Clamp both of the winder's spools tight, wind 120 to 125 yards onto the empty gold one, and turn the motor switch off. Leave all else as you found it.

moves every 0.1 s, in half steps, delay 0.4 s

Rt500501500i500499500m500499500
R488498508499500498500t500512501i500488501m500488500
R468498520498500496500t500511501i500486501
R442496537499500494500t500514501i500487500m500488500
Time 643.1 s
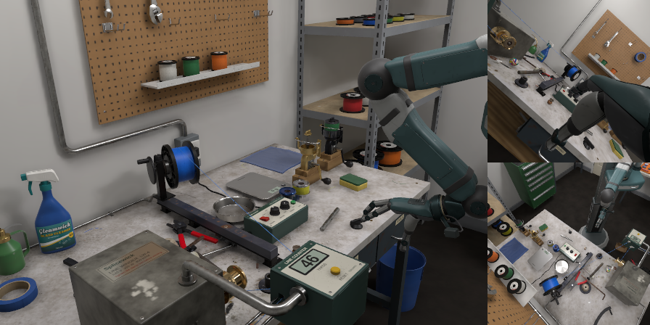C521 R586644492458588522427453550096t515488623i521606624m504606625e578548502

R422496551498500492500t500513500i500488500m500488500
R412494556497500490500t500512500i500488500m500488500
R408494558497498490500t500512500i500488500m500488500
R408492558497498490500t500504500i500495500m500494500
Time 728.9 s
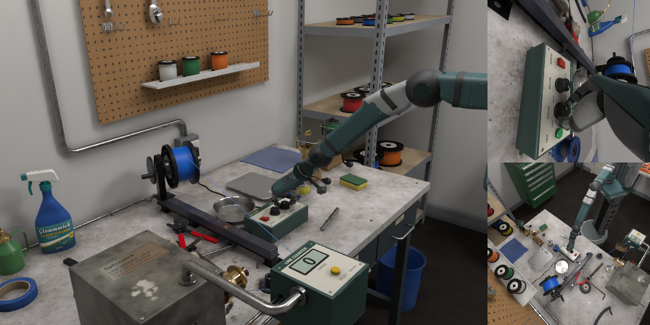C521 R529664574505588546400507497015t515526625i515567626m507544574e612557518

R500498500498504500500t505544479i508460478m500500497
R498498502490512499500m500500497
R499498504480522501500t505542480i507461479m500500497
R499498506472534502500t506540481i507464481m500500497
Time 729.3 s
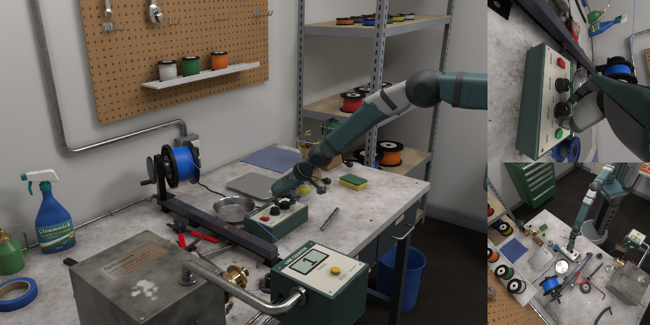C521 R528664574505588546400507497012t515527624i515564625m507544572e612558518

R499498508468542504500t506537484i506467484m500500497
R499496508467544506500t507534486i505470486m500500497
R501498508469546508500t507532488i505472488m500500497
R501498508471548512500t507531489i505473489
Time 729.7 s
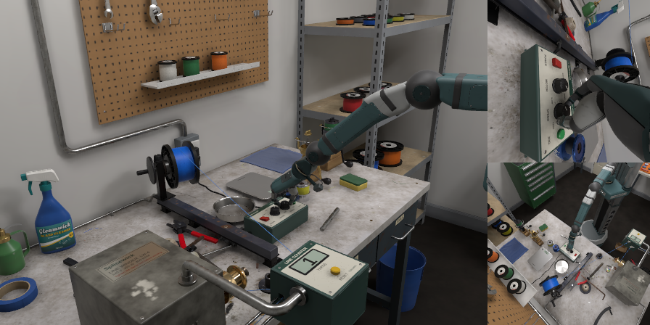C521 R528664574509593536401506508012t513527624i516564625m507544568e612559518

R503498506472550514500i504474489m500501498
R503500506474550516500t508530489
R505500505476548517500i505475490
R504500503476548519500t510531489i505475490
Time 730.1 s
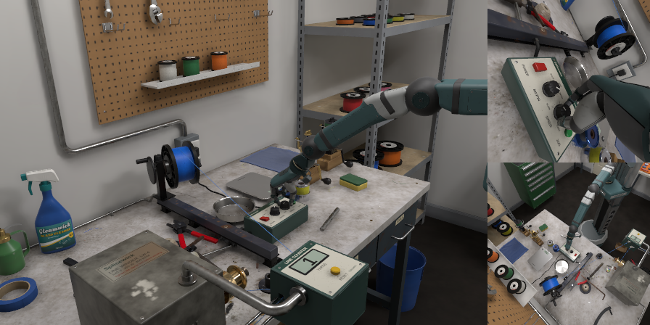C521 R528664575511599510408507538012t512527624i516564625m507544564e613563520

R504500503477548521500t511535486i504470487
R502500498479546525500t512541480i499463479
R502500498482546529500t514542478i497462477
R506502499482546531500t518542479i505462479
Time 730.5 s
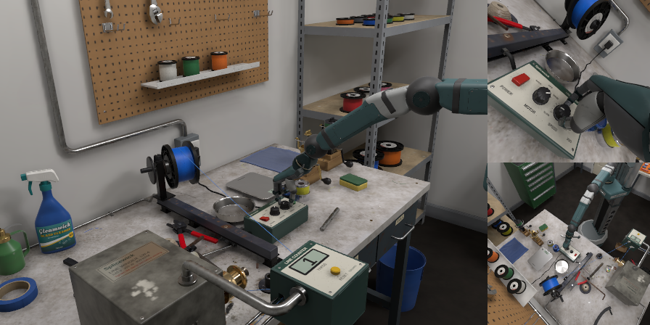C521 R529664576499599490426506567012t511527624i520564625m507545563e614563521

R508504501484542534500t519539481i506464481
R508504501487540538500t519537484i505467484
R506506499487536538500t518533486i505471487
R502506500490528532500t516530488i504475489
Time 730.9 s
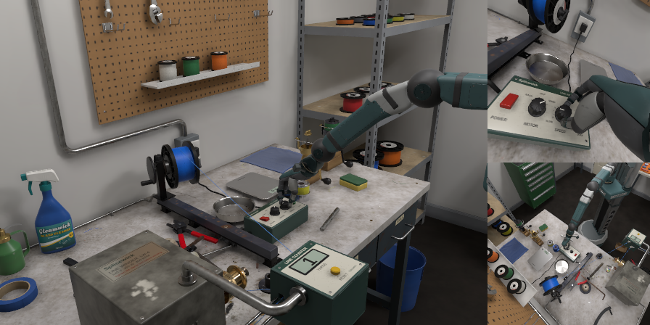C521 R529664575475595479451507587010t507529623i517564625m507545563e615559522

R500504498493518523500t514527490i503478492
Rt513525491i503481493
Rt513527491i504479493
Rt512531489i504476491
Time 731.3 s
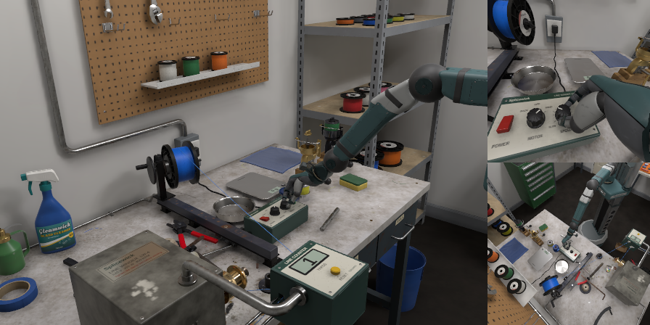C521 R530664575447582481475507597012t512527624i515564625m507545563e615556523

Rt512535485i505471488
Rt513537484i506471487
Rt513536484
Rt512537483i505469486
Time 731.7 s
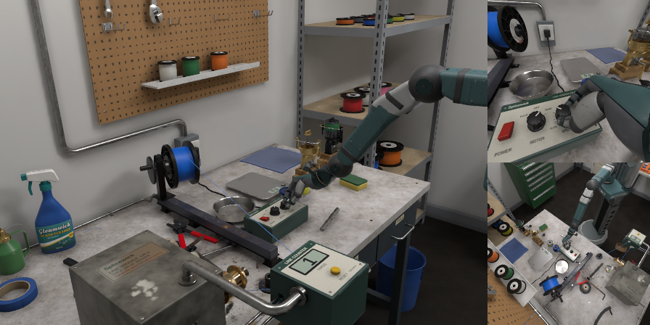C521 R530665575440578482480507598013t514527624i515564625m507545563e615556523

Rt512538483i506469486
hold
Rt511533487i505472489
Rt505514496i502488496
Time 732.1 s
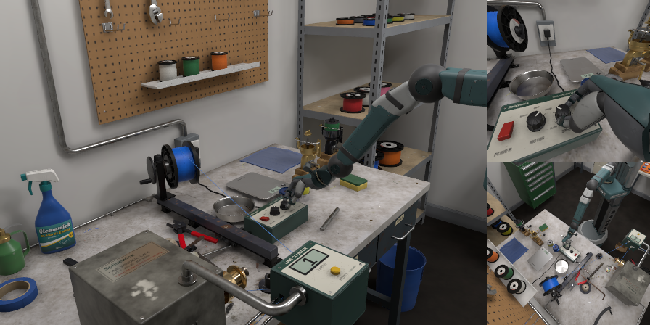C521 R530665575440578482480507598012t514527624i515564625m507545563e615556523

Rt500499500i501501500
Rt501497500i501503500
Rt501496500i500505500
Rt502495500i500507500m500499504
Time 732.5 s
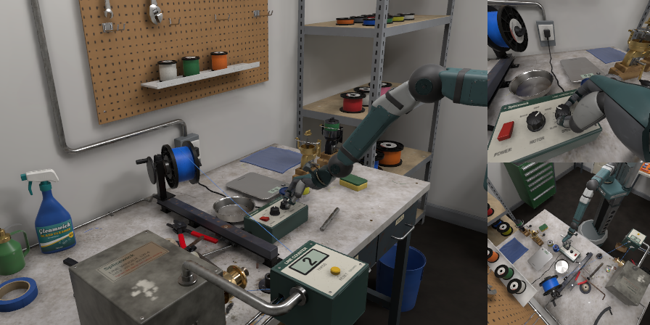C521 R530665575440578482480507598012t514527624i515564625m507545563e615556523

R500500500t502496500i500505500m500498507
Rt501499500i500502500m499499509
hold
R498498500503492490500m500501504
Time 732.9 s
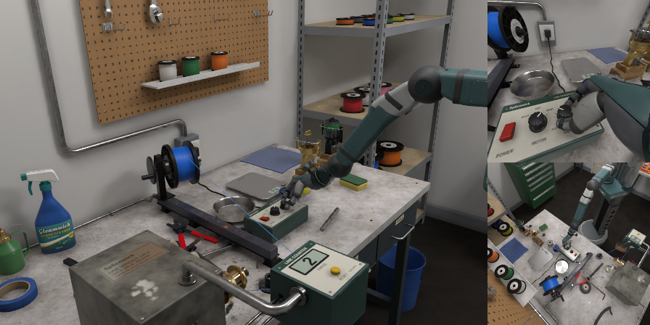C521 R529665575440578482480507598019t514523624i516568625m507545563e615556523

R496498501507480477500t500501500m500500502
R492496501513466462500m500500502
R492496501516454454500
R490494499522444453500
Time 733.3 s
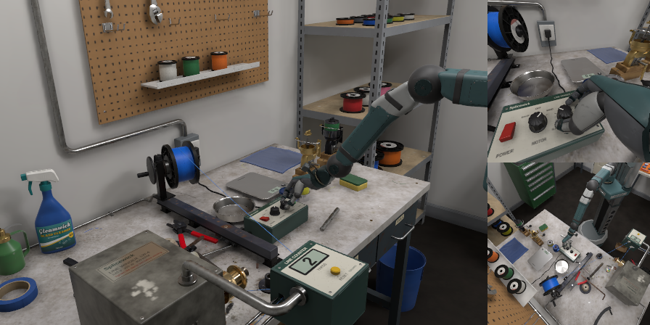C521 R529665575441578482480507598022t515521624i516572625m506543572e615556523

R492496499525440458500
R492496497528438464500
R491496495528436468500
R493500493531434474500
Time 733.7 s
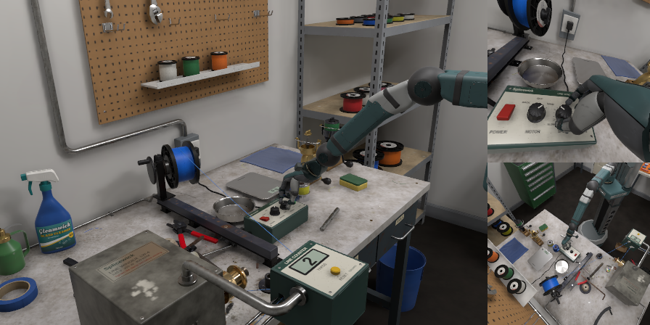C521 R529664575471593478456507589021t515521624i516572625m506543574e615557523

R495500493535434477500
R499500490538434481500
R499500490540436485500
R501502490543438490500
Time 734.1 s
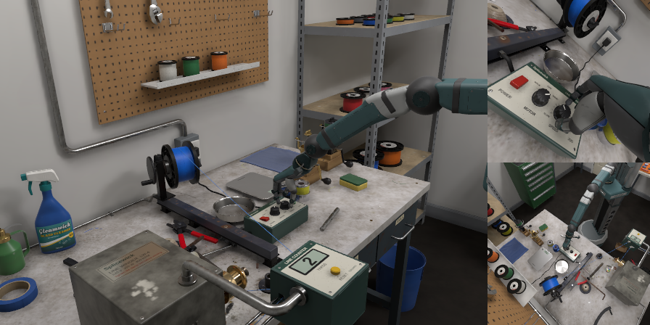C521 R528664575503600492422507562021t515521624i516572625m506543574e614563521

R501502490546442494500
R503502492542454497500
R503502496532466500500
R504502497518482500500
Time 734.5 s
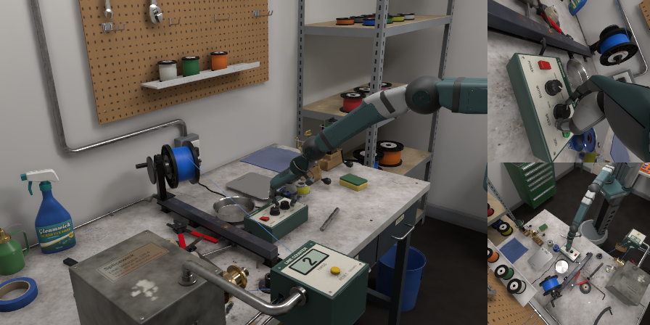C521 R528664575512596525402507521021t515521624i516572625m506543574e613562519

hold
R500500500502498500500
hold
hold
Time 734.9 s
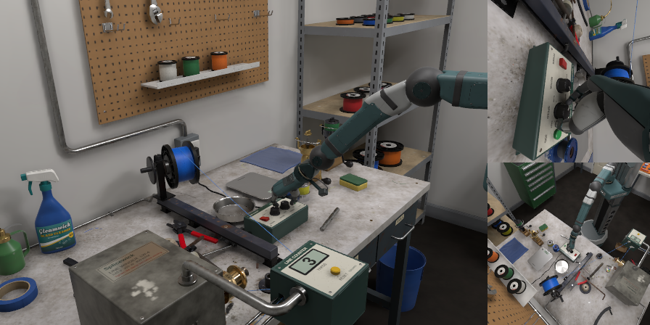C521 R528664574502585552401507492021t515521624i516572625m506543574e612557518

hold
hold
hold
Rt500505500i499495500
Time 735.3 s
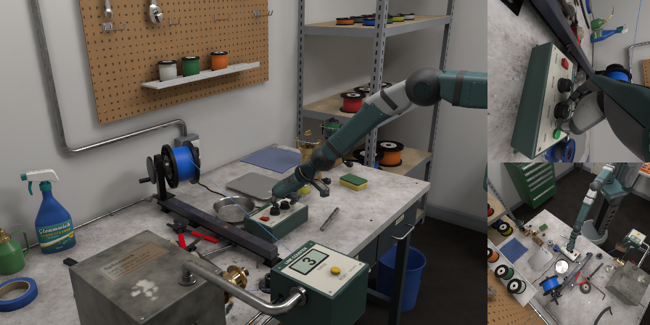C521 R528664574501584554401507490021t515521624i516572625m506543574e611557518

Ri500491500
Ri500494500
Rt500499500i500496500
Rt501509498i501492498m500500499
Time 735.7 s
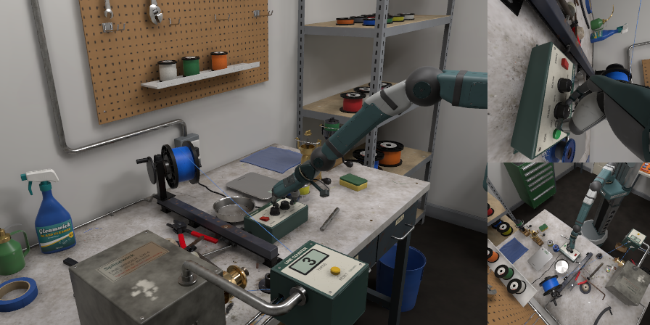C521 R528664574501584554401507490021t515522624i516572625m506543574e611557518

Rt503526491i504476491m500500497
Rt505541482i507464481
Rt505542480i507462479m500500497
R500498498498502500500t505542480i507462479m500500497
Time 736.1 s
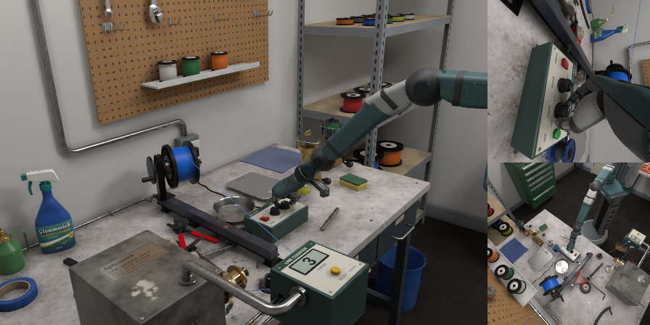C521 R528664574501584554401507490016t515524624i515566625m506543574e611557518

R500498500490510499500m500500497
R498496500480518499500m500500497
R496496503472528500500m500500497
R497496504468536502500
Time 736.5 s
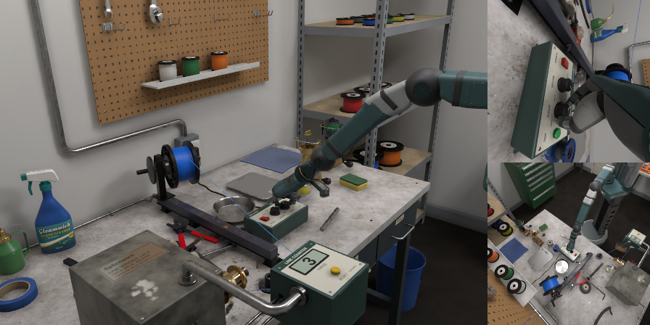C521 R528665574501585553401507491012t515527624i516564625m506543571e612557518

R499496506466542504500i507463480m500500497
R499496506466544504500t510541481i507464481m500500497
R501496506469546506500
R501496506469546508500t512540482i507466483m500501498
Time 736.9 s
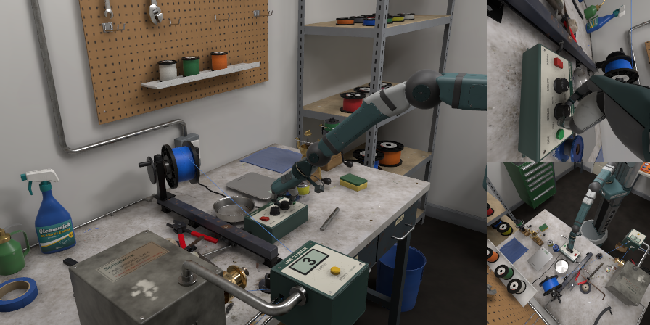C521 R528665574508592539400506505012t512526624i516563624m506544567e612559518

R501496506471548512500t512539483i506467484
R503496508474548514500t512538483i506468484m500501499
R505498505476548515500t512537484i506469485
R505498505476548517500t512536485
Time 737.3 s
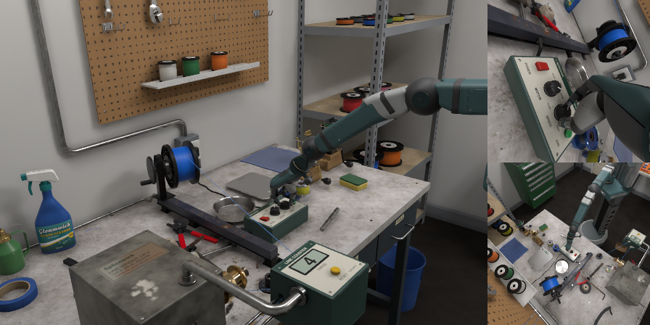C521 R528665575512598514406506534012t510527624i516563624m506544564e613563520

R504498503476548519500t513537484i505468485
R504500501479546521500
R504500501481546525500
R506500501482544529500
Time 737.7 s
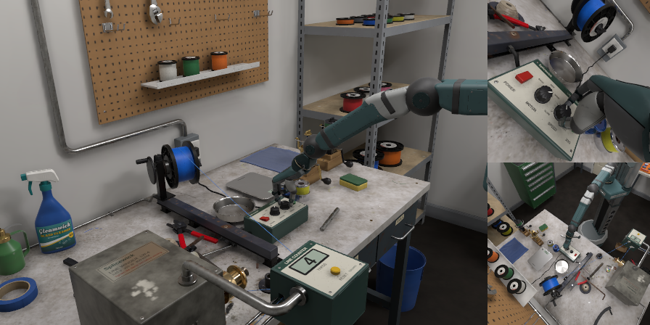C521 R529664575502600492422506562012t510527624i516563624m506545563e614564521

R506502499482544531500
R506502499484542532500
R506504499487538536500t514537484
R506504499489534536500
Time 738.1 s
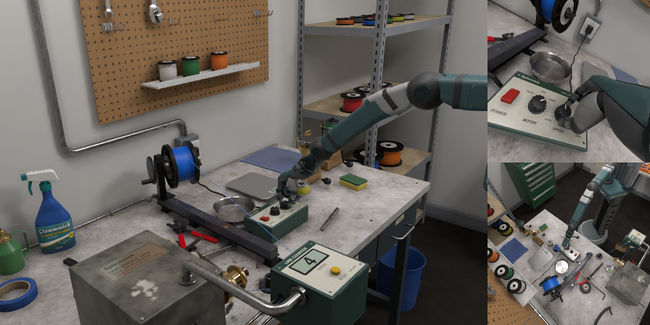C521 R529664575481596480446507584012t511527624i516564625m506545563e614560522

R504504499490526530500
R500502500493518523500
R498502500496510513500t512538483i506467484
R498500500
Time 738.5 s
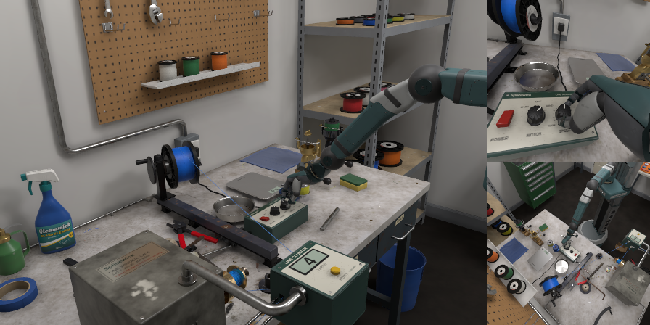C521 R530664575453586480470506595012t512527624i516564625m506545563e615556523

hold
hold
hold
hold
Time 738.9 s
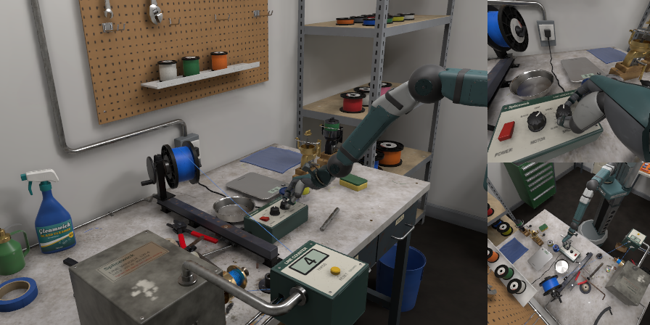C521 R530665575440578482480507598012t513527624i515564625m506545563e615556523

Rt512537483i506468485
hold
hold
Rt509531488i504473489
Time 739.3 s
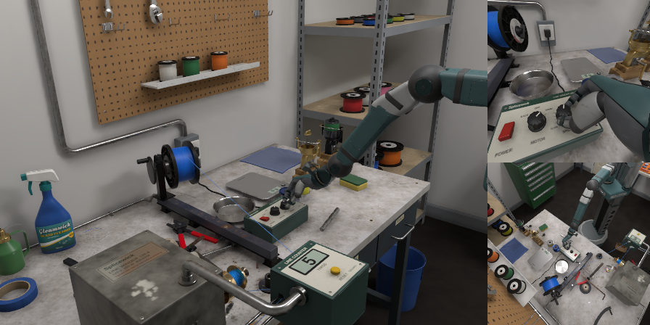C521 R530665575440578482480507598013t514527624i515564625m507545562e615556523

Rt504513497i501489497
Rt499499500i499501500
Rt500497500i499503500
R496500499t501496500i500505500
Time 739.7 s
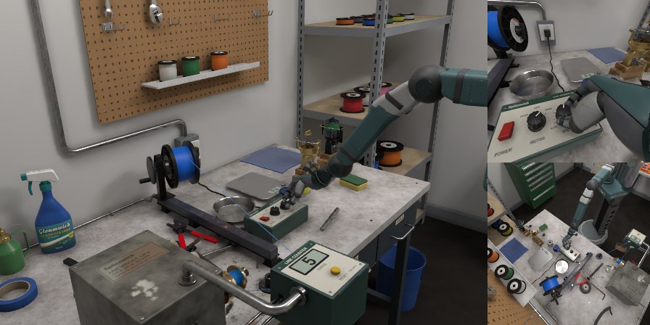C521 R530665575440578482480507598013t514527624i516564625m507545562e615556523

Rt502495500i500507500m500499505
Rt501497500i499505500m500498507
Rt500499500i499502500m500498508
Rt500501500m500500506
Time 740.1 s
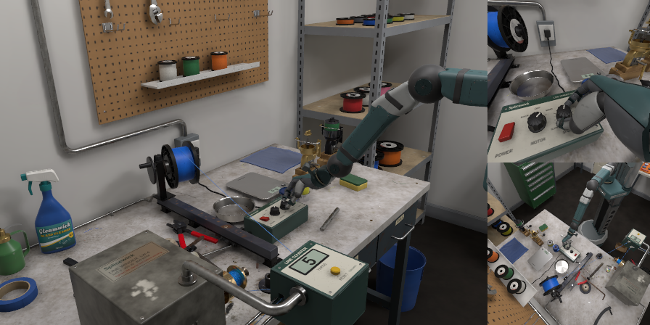C521 R530664575440578482480507598017t513524624i516566625m507545562e615556523

R498498500503492490500m500501505
R496496501507480477500m500500502
R492496501511468464500m500500502
R492496501517458457500
